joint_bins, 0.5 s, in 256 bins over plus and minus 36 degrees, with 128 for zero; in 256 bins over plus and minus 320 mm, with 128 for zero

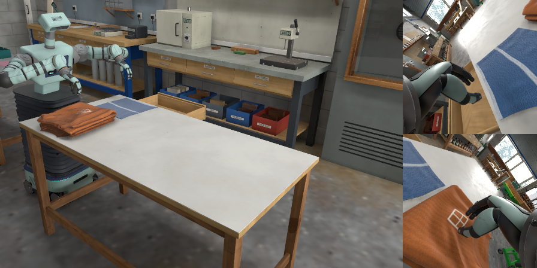R joints 71 70 -38 121 89 -105 95, 546 -214 963, 7 0 -100, 100 0 7, 30, tips 13 18 105, 18 61 105, 3 60 105. L joints 72 71 -40 121 89 -103 94, 547 215 962, 7 0 -100, -100 1 -7, 30, tips 13 -18 104, 18 -61 106, 4 -60 105. Torso joints 162. Base. Camera 2131 -1541 1575, -45 80 -40, 87 50 3

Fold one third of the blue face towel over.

128 128 128 129 128 128 129 93 128 128 128 128 128 128 128 128 128 128 128 128 129 128 128 128 95 128 128 128 128 128 128 128 128 128 128 144 168 108
